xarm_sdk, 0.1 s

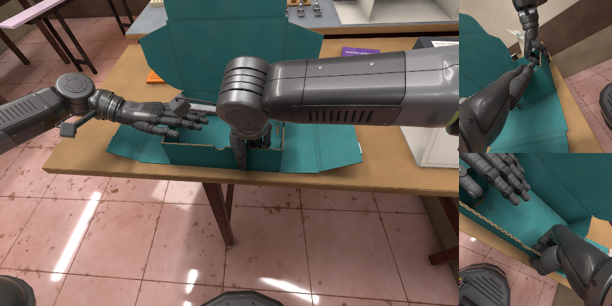R 439 131 797, -30 -7 -95, 92 22 -31, 0, tips 14 32 122, 20 45 124, 3 46 123, -12 45 121, -27 49 110. L 439 313 791, -1 -44 -90, -34 85 -41, 29, tips 54 -105 74, 27 -144 97, 4 -154 102, -18 -145 98, -40 -124 83. Base. Head 21 41. Camera 186 33 1202, 53 27 -80, 35 -93 -8
right.set_servo_cartesian([438.6, 131.2, 797.2, -161.9, 0.0, 103.4])
right.set_gripper_position(0)
right.move_thumb(13.9, 31.9, 121.9)
right.move_index(20.3, 45.3, 123.7)
right.move_middle(3.5, 46.2, 123.5)
right.move_ring(-12.3, 45.3, 121.2)
right.move_little(-27.3, 48.9, 109.5)
left.set_servo_cartesian([438.9, 312.9, 791.2, -155.6, -9.2, -162.0])
left.set_gripper_position(254)
left.move_thumb(53.8, -104.9, 73.7)
left.move_index(26.6, -143.5, 96.7)
left.move_middle(3.8, -153.5, 102.1)
left.move_ring(-18.0, -144.7, 97.8)
left.move_little(-39.8, -124.0, 83.0)
base.move(0.0, 0.0, 0.0)
head.move(21.1, 41.0)

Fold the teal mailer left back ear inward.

right.set_servo_cartesian([437.5, 130.3, 794.9, -160.0, 0.3, 103.2])
right.move_thumb(16.0, 53.2, 114.8)
right.move_index(18.3, 20.4, 107.8)
right.move_middle(5.6, 36.3, 117.1)
right.move_ring(-10.9, 41.6, 119.2)
right.move_little(-27.2, 48.8, 109.5)
left.set_servo_cartesian([433.2, 311.2, 786.8, -155.8, -9.4, -162.1])
left.set_gripper_position(271)
left.move_thumb(56.4, -102.9, 75.7)
left.move_index(26.8, -142.9, 97.2)
left.move_middle(3.9, -152.9, 102.5)
left.move_ring(-18.1, -144.7, 97.8)
left.move_little(-39.7, -123.2, 84.5)
base.move(0.0, 0.1, 0.0)
head.move(20.9, 41.1)
